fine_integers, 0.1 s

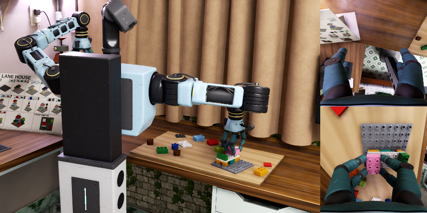R 365 -410 819, 0 0 -100, -90 44 0, 25, tips 19 -21 130, 19 21 131, -19 20 131, -19 -21 131. L 452 349 1106, 0 0 -100, 0 -100 0, 112, tips 19 66 131, 19 -66 131, -19 -66 131, -19 66 131. Base. Camera -1283 -651 1453, 91 32 -27, 33 -94 1
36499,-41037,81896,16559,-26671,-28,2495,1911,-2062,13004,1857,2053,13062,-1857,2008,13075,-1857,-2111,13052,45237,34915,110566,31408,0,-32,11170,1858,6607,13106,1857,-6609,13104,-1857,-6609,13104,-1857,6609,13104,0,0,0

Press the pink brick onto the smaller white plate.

36444,-41044,81236,16557,-26672,-26,1028,1902,26,12118,1857,-1254,11360,-1857,-1291,11282,-1857,1156,11369,45221,34922,110570,31406,0,-16,11170,1858,6607,13106,1857,-6609,13104,-1857,-6609,13104,-1857,6609,13104,-8,-9,0
